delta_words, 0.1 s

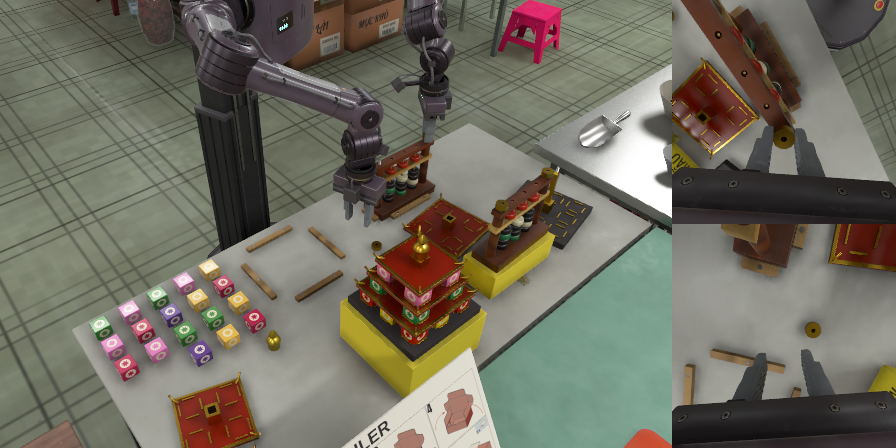R 51 904 1012, 0 100 0, 86 0 -52, 38. L 228 821 1231, 0 100 0, -5 0 100, 23. Base. Camera 1812, 0 67 74, 100 0 0

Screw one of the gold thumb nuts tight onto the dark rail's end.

R right 0 L right 1 down 1 cw 2 close 23 B500500500
